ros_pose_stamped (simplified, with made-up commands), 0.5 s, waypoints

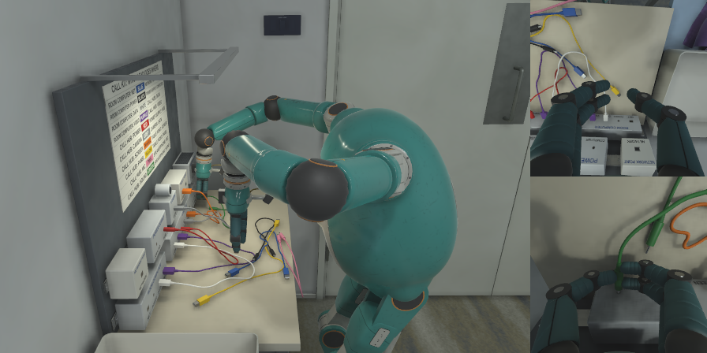R 542 -334 30, 10 1 -99, -7 100 0, 3, tips 0 -11 129, 12 10 130, -12 10 130. L 362 238 183, 4 0 -100, 1 100 0, 23, tips 0 20 145, 12 -20 146, -12 -19 147. Base. Camera 284 1058 682, 1 -93 -38, -100 -1 -1
right_pose: {position: {x: 0.5417, y: -0.3337, z: 0.0303}, orientation: {x: -0.035, y: 0.998, z: 0.002, w: 0.050}}
right_gripper: {position: 0.0033}
right_thumb: {thumb_x: 0.0000, thumb_y: -0.0106, thumb_z: 0.1286}
right_index: {index_x: 0.0115, index_y: 0.0097, index_z: 0.1301}
right_middle: {middle_x: -0.0115, middle_y: 0.0100, middle_z: 0.1301}
left_pose: {position: {x: 0.3623, y: 0.2376, z: 0.1829}, orientation: {x: 0.003, y: 1.000, z: 0.000, w: 0.019}}
left_gripper: {position: 0.0229}
left_thumb: {thumb_x: 0.0000, thumb_y: 0.0205, thumb_z: 0.1451}
left_index: {index_x: 0.0115, index_y: -0.0199, index_z: 0.1463}
left_middle: {middle_x: -0.0115, middle_y: -0.0192, middle_z: 0.1466}
base: {forward: 0.0000, left: 0.0000, turn_left: 0.000}

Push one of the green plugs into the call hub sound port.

right_pose: {position: {x: 0.5584, y: -0.3345, z: 0.0315}, orientation: {x: -0.035, y: 0.998, z: 0.001, w: 0.052}}
right_gripper: {position: 0.0000}
right_thumb: {thumb_x: 0.0000, thumb_y: 0.0080, thumb_z: 0.1149}
right_index: {index_x: 0.0115, index_y: -0.0061, index_z: 0.1203}
right_middle: {middle_x: -0.0115, middle_y: -0.0069, middle_z: 0.1196}
left_pose: {position: {x: 0.3635, y: 0.2377, z: 0.1822}, orientation: {x: 0.003, y: 1.000, z: -0.001, w: 0.019}}
left_gripper: {position: 0.0231}
left_thumb: {thumb_x: 0.0000, thumb_y: 0.0206, thumb_z: 0.1451}
left_index: {index_x: 0.0115, index_y: -0.0200, index_z: 0.1463}
left_middle: {middle_x: -0.0115, middle_y: -0.0193, middle_z: 0.1466}
base: {forward: -0.0001, left: 0.0000, turn_left: 0.000}
